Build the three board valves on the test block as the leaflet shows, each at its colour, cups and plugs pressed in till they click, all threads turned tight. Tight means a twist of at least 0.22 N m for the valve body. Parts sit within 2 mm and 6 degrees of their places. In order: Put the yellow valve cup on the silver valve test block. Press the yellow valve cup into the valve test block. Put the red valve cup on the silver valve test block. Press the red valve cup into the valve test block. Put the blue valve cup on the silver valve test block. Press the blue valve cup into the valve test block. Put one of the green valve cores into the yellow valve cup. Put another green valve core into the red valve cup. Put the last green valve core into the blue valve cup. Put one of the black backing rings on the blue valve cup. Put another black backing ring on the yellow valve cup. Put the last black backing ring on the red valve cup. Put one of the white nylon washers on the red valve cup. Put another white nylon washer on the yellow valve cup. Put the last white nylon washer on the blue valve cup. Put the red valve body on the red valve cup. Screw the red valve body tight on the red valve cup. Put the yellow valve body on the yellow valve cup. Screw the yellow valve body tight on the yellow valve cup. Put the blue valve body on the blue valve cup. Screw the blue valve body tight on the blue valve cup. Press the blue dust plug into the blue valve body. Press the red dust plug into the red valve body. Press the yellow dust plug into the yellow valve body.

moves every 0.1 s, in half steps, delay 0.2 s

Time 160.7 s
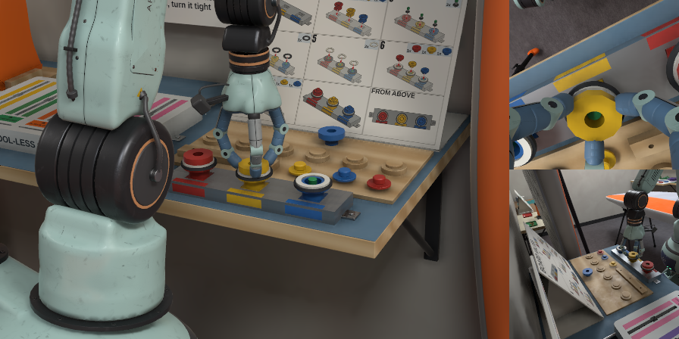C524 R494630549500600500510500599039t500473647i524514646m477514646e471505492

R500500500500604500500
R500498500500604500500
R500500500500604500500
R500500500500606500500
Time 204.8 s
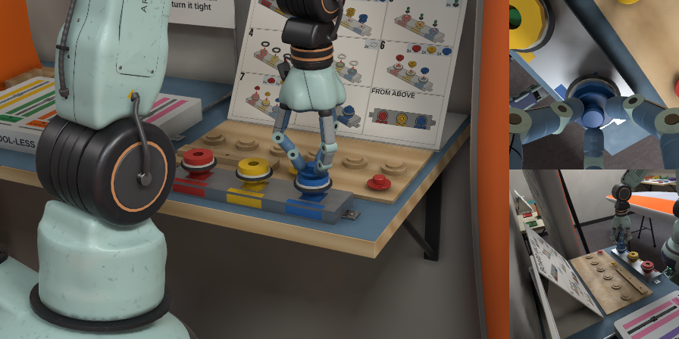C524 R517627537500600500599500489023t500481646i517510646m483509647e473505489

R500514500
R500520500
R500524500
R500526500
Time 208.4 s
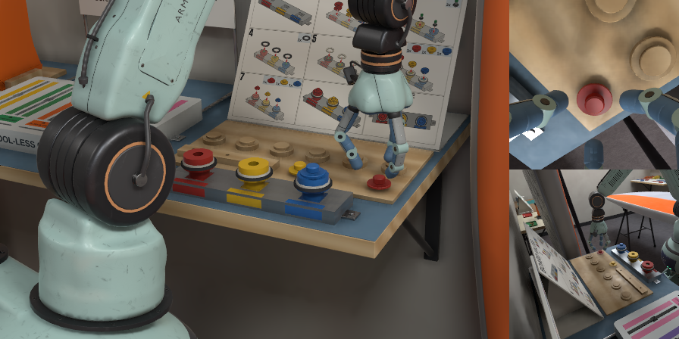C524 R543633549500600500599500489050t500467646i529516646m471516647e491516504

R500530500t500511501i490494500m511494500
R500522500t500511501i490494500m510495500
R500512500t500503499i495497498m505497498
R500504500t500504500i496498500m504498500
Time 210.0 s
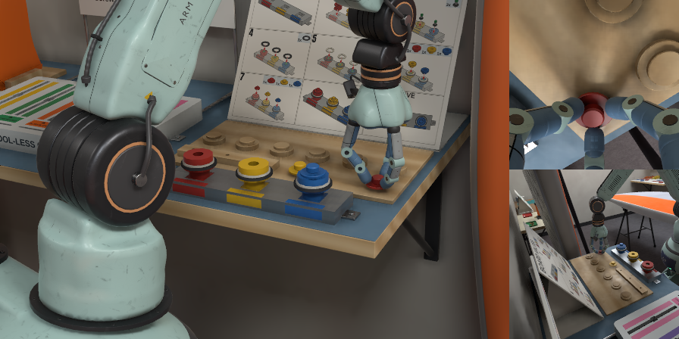C524 R543639549500600500599500489022t500481647i517510647m483510647e493518505

R471434503
R446428508
R419448513
R400472516
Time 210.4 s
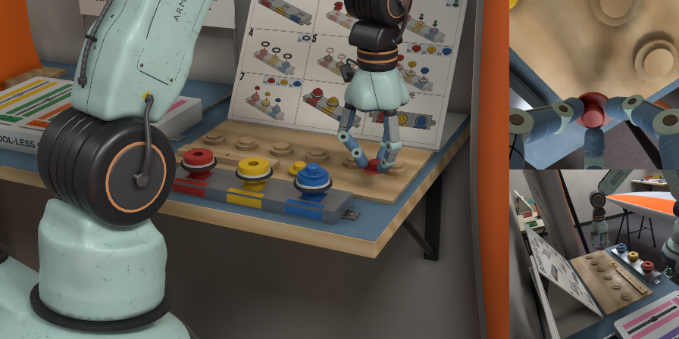C524 R539628550500600500599500489022t500481647i517510647m483510647e486512500

R393490517
R393498517
R392500519
R392500519
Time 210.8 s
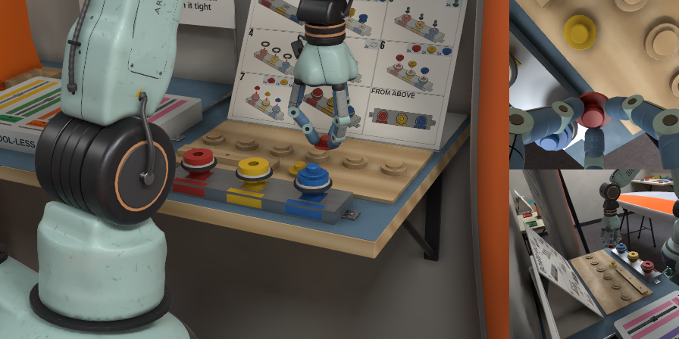C524 R517622554501600500599499489022t500481647i517510647m483510647e475507495

R393500517
R392502519
R394504518
R401504517
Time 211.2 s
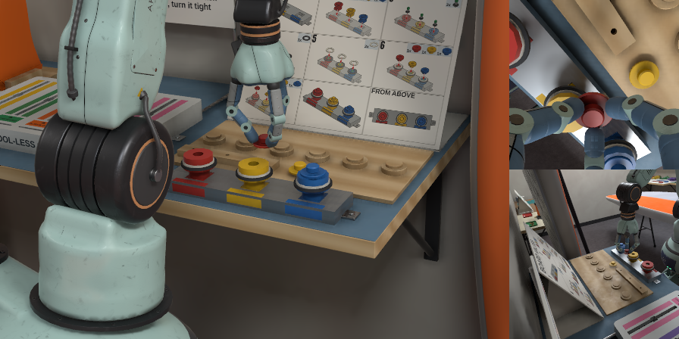C524 R493622558501600500599499489022t500481647i517510647m483510647e469505492

R421508514
R446512508
R473510504
R492504503
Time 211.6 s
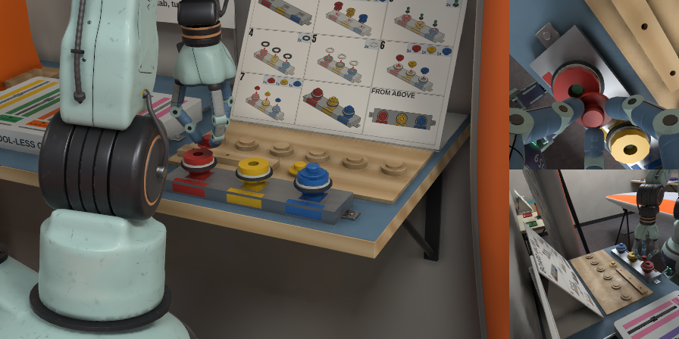C524 R474623561501600500599499489022t500481647i517510647m483510647e467505493

hold
hold
hold
hold
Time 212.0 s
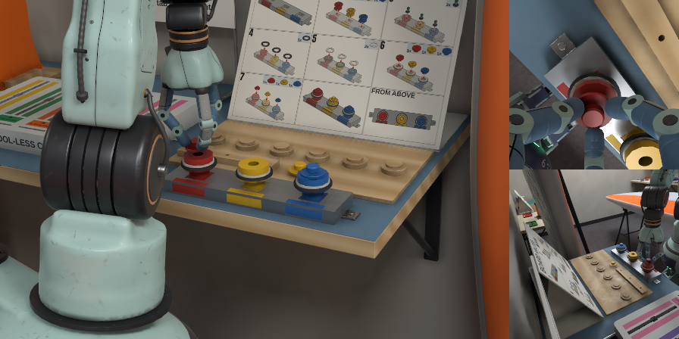C524 R472624561500600500599500489022t500481647i517510647m483510647e467505494

hold
R500502500
R503506499
R503506499
R500506500
R500506500
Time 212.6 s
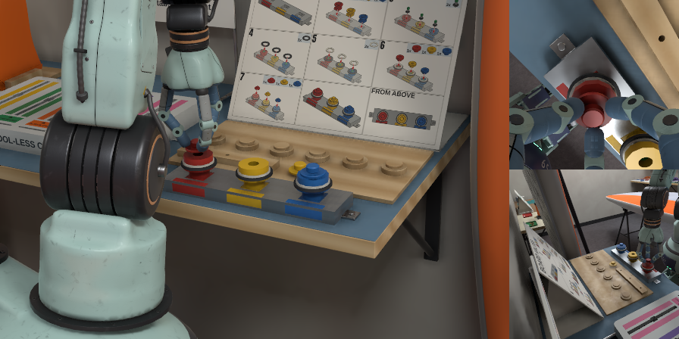C524 R472625561500600500599500489022t500481647i517510647m483510647e467505494

R500506500
R500506500
R500506500
R500510500
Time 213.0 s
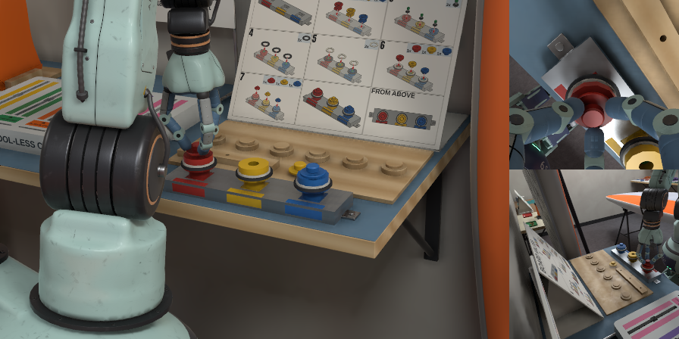C524 R472626561500600500599500489022t500481647i517510647m483510647e467506495

R500514500
R500520500
R500524500
R500526500
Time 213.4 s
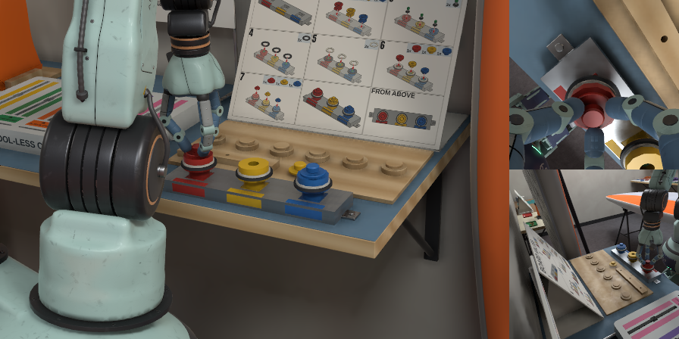C524 R472627561500600500599500489023t500482647i517510647m483510647e467506496

R500530500
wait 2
R500524500
R500516500
R500510500
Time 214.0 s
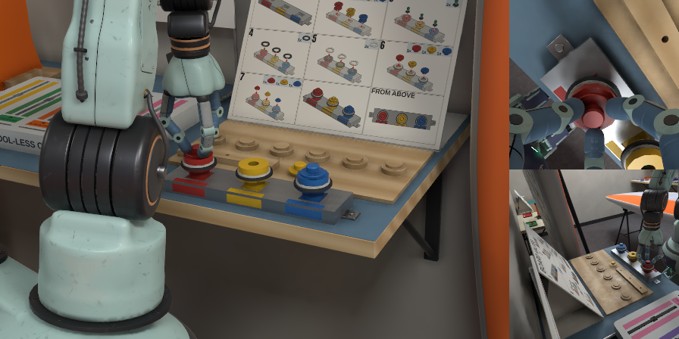C524 R472627561500600501599500489023t500482647i517510647m483510647e467506496

R500504500
R500500500
hold
R500498500
hold
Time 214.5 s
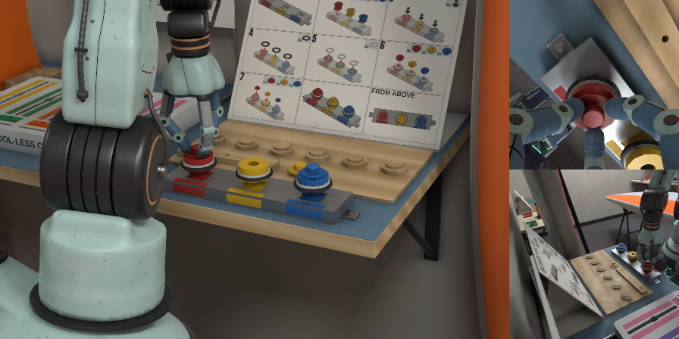C524 R472627561500600500599500489023t500482647i517510647m483510647e467506496

hold
Rt500512494i485491491m515491491
R500494500t500501497i495497496m505497496
R502476501500498500500t500490499i507504499m493504499
R511458501500496500500t500485500i512506500m488506500
R541464503500492500500i514508502m486508502
R576478510500490500500t500493501
R596490513500488500500
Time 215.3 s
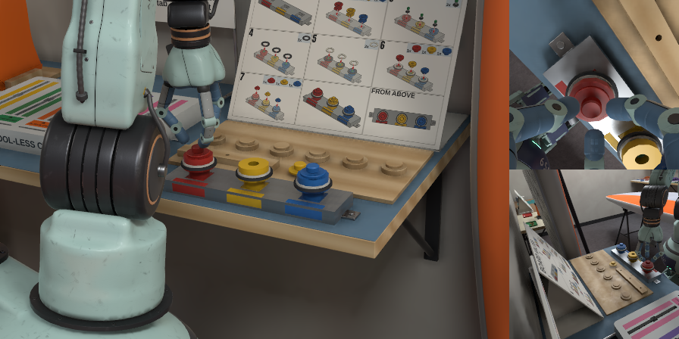C524 R476621561500600500600500492044t500469646i525514646m475514646e467505492

R604496513500488500500
R602506512500486500500
R597516512501486498500
R587536511499488497500
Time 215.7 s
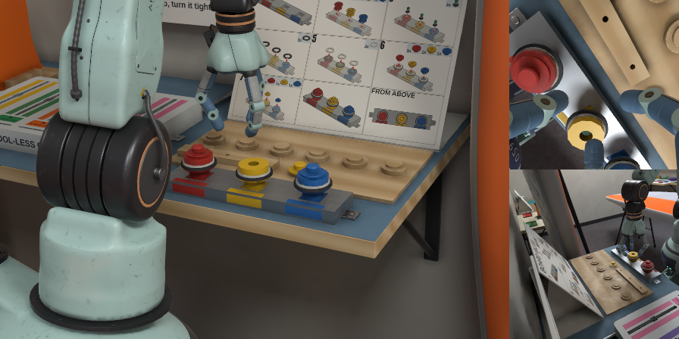C524 R495619564499600500600501500050t500467647i529517647m472517647e472507496

R568554508499490497500
R538558504501492498500
R517548502501494498500
R504528500
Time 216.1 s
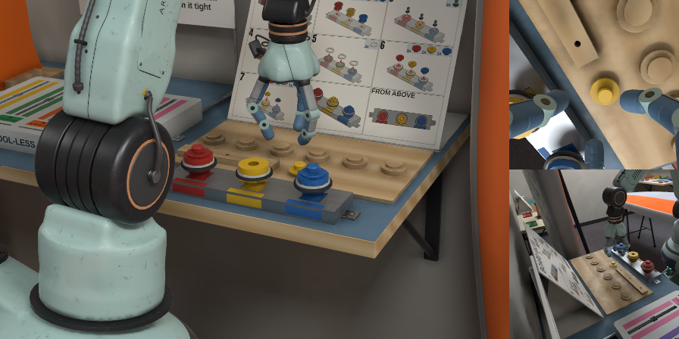C524 R512629566499600500600501509050t500467647i529517647m471517647e479512505

hold
hold
hold
hold
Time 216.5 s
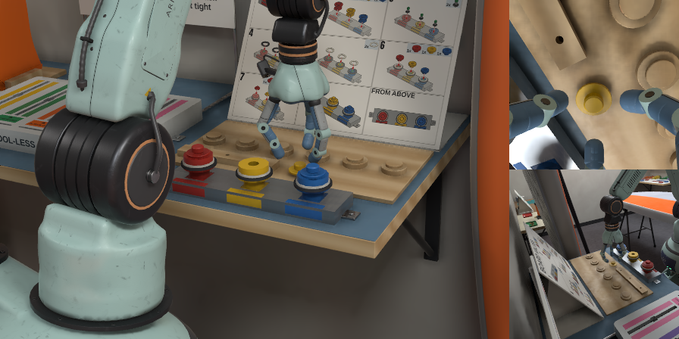C524 R513633566500600500599500510050t500467647i529517647m471517647e481513507

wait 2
R500516500t500512500i490494500m510494500
R500528500
R500528500t500513500i489494500m511494500
R500522500t500506500i492495500m508495500
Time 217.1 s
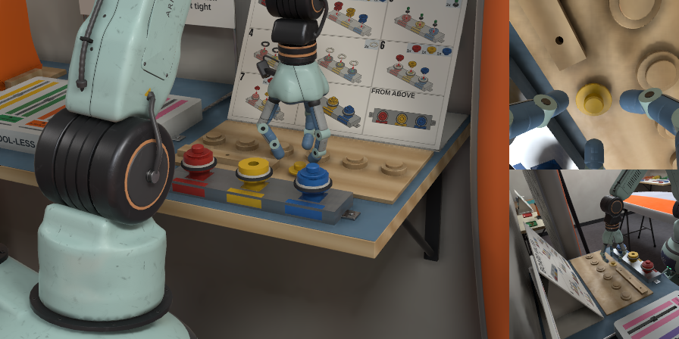C524 R513635566500600500599500510041t500473647i525514647m475514647e481514508

R500512500t500504499i494497498m506497498
R500506500t500505500i496498500m504497500
Rt500505498i494497497m506497497
Rt500509496i488493494m512493494
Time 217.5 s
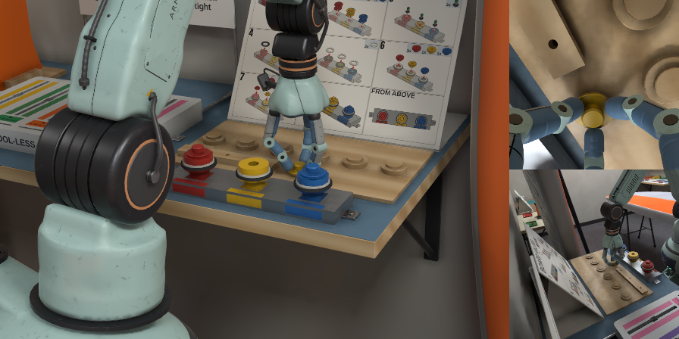C524 R513639566500600500599500510023t500481647i517510647m483510647e482516510

R500504500t500514493i483490490m517490490
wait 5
R500502500
R500498500
R498484499
R496464498
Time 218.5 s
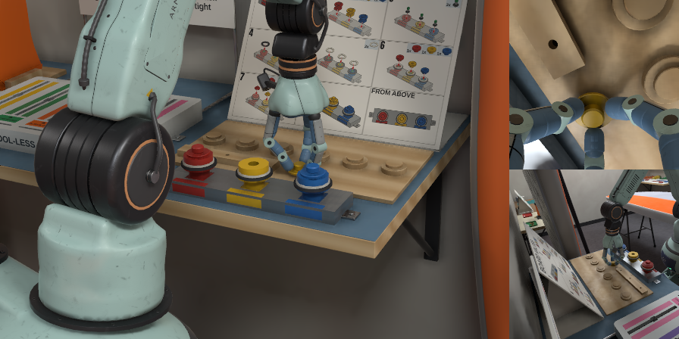C524 R513639566500600500599500510023t500481647i517510647m483510647e482515510

R488442492
R480432481
R462442465
R444462451
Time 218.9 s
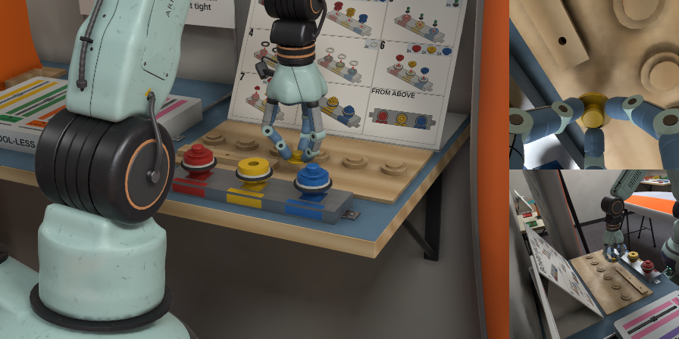C524 R511629564500600500599500510023t500481647i517510647m483510647e478511502

R440482447
R441498448
R454508458
R469512473
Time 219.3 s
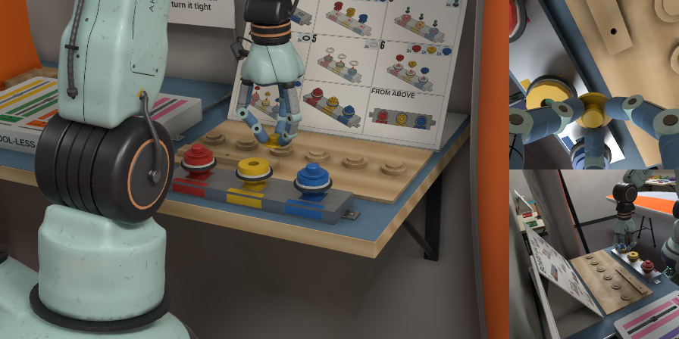C524 R500622554501600500599499510023t500481647i517510647m483510647e470505490

R484510487
R496504495
R500500500499500502500
hold
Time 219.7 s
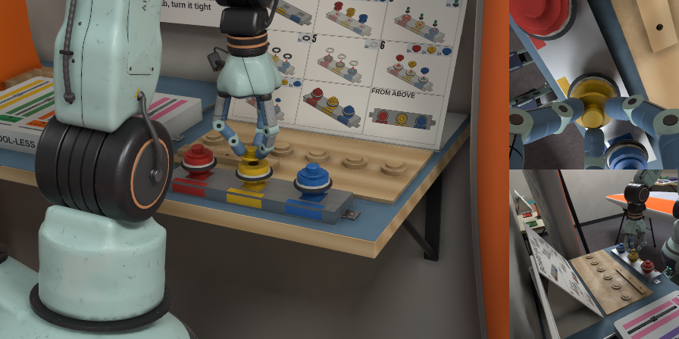C524 R494624549501600500599499510023t500481647i517510647m483510647e468504488

hold
hold
hold
R503504499
R504506500
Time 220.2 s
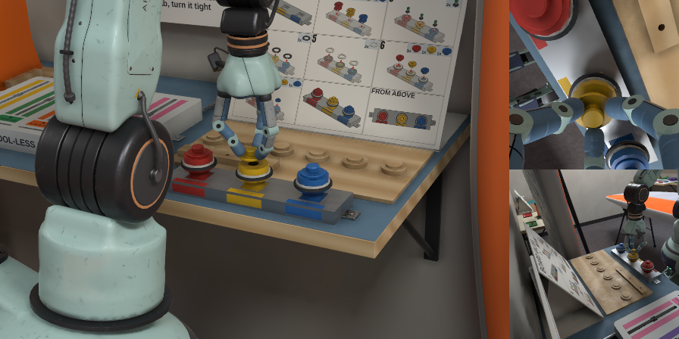C524 R494624549500600500599500510023t500481647i517510647m483510647e469504488

R502506501
R500506500
R500506500
R500506500
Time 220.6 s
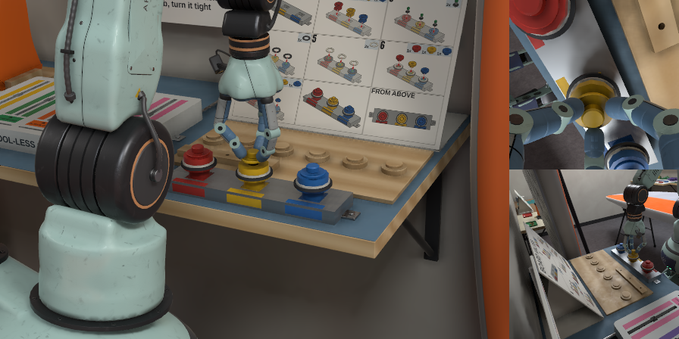C524 R495626549500600500599500510023t500481647i517510647m483510647e469504489

R500506500
R500506500
R500510500
R500514500
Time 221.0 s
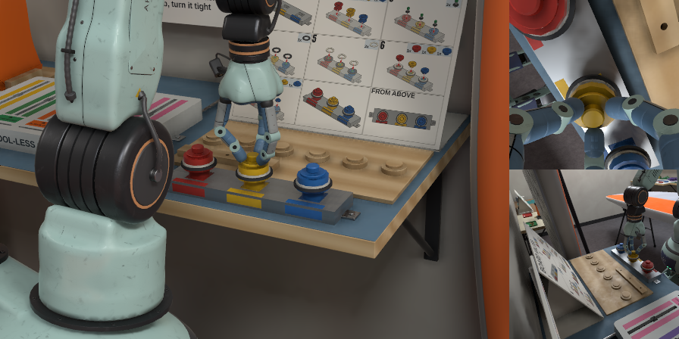C524 R495627549500600500599500510023t500481647i517510647m483510647e470505490

R500520500
R500524500500500500500
R500526500
R500528500
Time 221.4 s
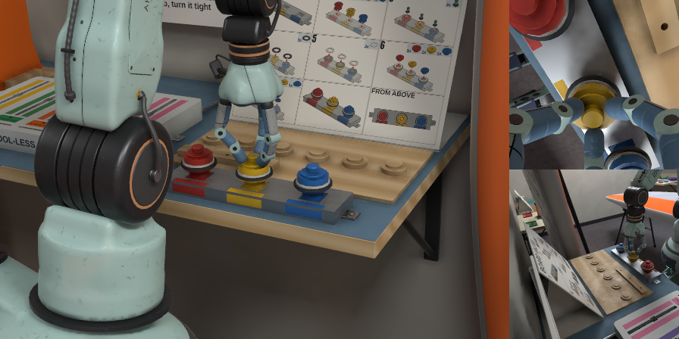C524 R495627549500600500599500510023t500481647i517510647m483510647e470505490

R500530500
hold
R500522500
R500516500
R500508500
R500502500
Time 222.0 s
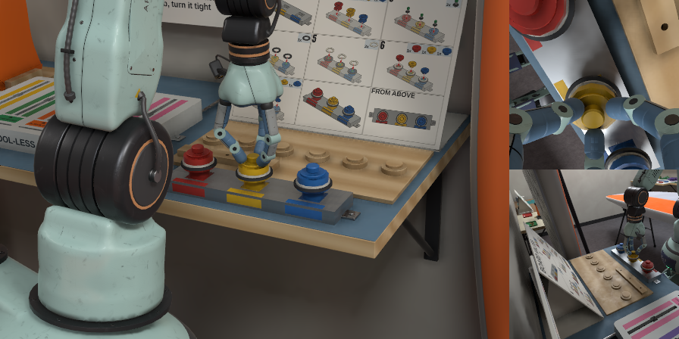C524 R495627549500600500599500510023t500482646i517510646m483510646e470505490

R500500500
R500498500
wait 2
Rt500511495i485491492m515491492
R500492500t500501497i495497496m505497496
R500474500t500490499i507504499m493504499
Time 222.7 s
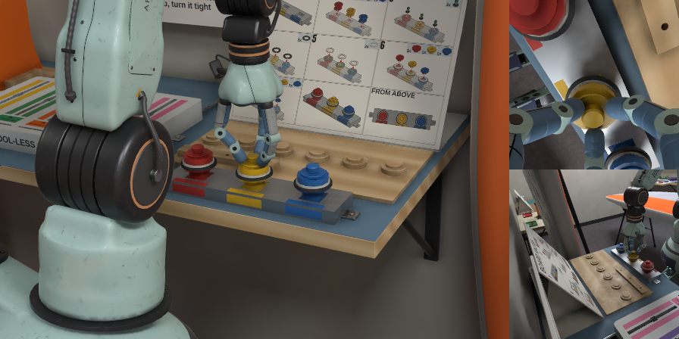C524 R495627549500600500599500510023t500482647i517510647m483510647e470505490

R499450497t500485500i512507500m488507500
R496428494
R494410490t500493501
R491404482
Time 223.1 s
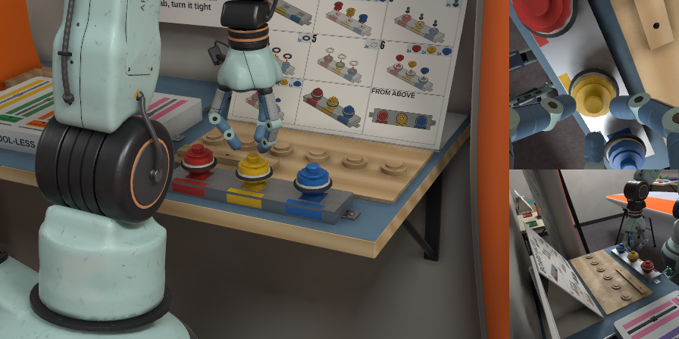C524 R494617549500600500599500510043t500469646i525515646m475515646e466503483

R488408476
R488424476
R490446479
R495474488
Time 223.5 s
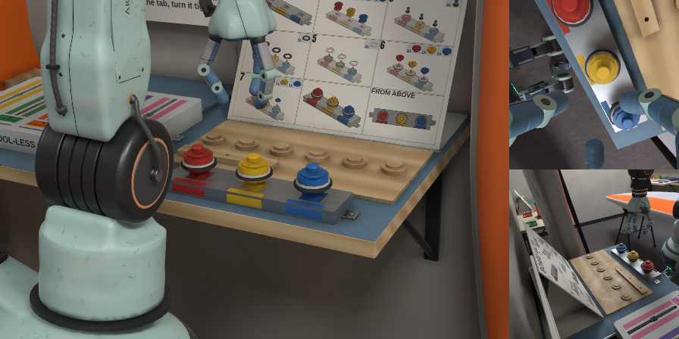C524 R492598544500600501599500510049t500467646i528516646m472517646e460501469

R497492496
hold
hold
hold
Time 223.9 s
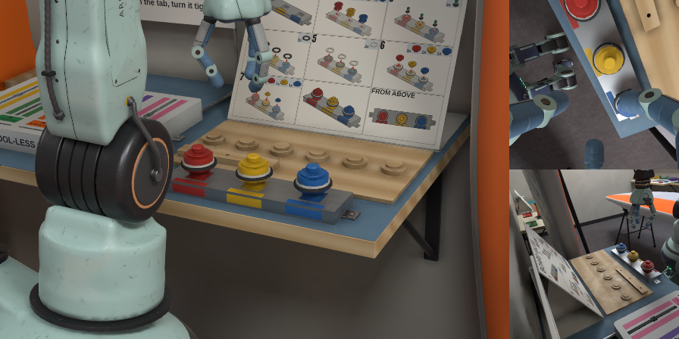C524 R491594542500600500599500510050t500467646i528517646m472517646e459501466

hold
hold
hold
hold
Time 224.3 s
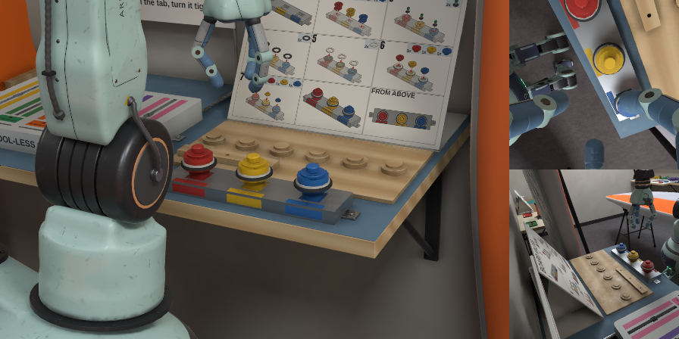C524 R491594542500600500599500510050t500467646i528517646m472517646e459501467

hold
hold
hold
hold
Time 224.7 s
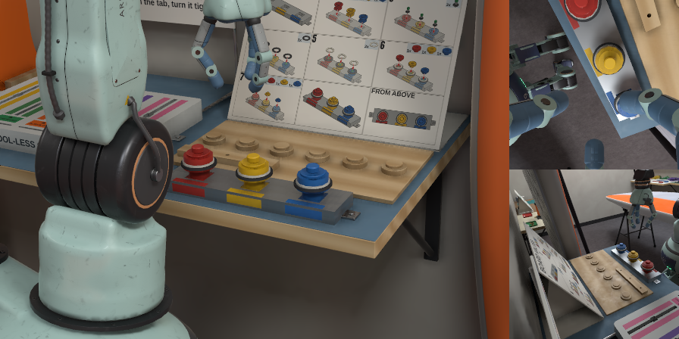C524 R491594542500600500599500510050t500467646i528517646m472517646e459501467

done
